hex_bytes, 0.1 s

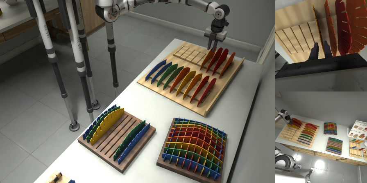R 445 698 1102, 1 100 1, 79 0 -61, 18. Base. Camera 1631, 0 69 72, 100 -1 0

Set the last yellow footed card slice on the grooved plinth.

800800800800800800FFB800800800
